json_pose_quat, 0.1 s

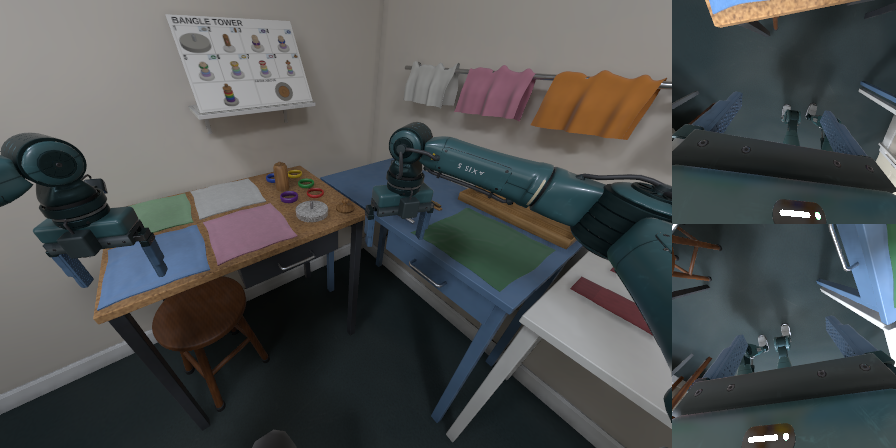R 524 -239 963, 0 0 -100, 0 -100 0, 110. L 501 285 981, 0 0 -100, 0 -100 0, 110. Base. Head -12 35. Camera 114 -18 1308, 80 -17 -57, -21 -98 0
{"right": {"position": [0.524, -0.239, 0.963], "rotation": [0.000, 1.000, 0.000, 0.001], "gripper": 0.110}, "left": {"position": [0.501, 0.285, 0.981], "rotation": [0.000, 1.000, 0.000, 0.001], "gripper": 0.110}, "base": [0.000, 0.000, 0.000], "head": [-0.208, 0.609]}

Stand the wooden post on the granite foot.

{"right": {"position": [0.525, -0.239, 0.963], "rotation": [0.000, 1.000, 0.000, 0.000]}, "left": {"position": [0.502, 0.284, 0.981], "rotation": [0.000, 1.000, 0.000, 0.000]}, "base": [0.019, -0.012, 0.034], "head": [-0.208, 0.611]}
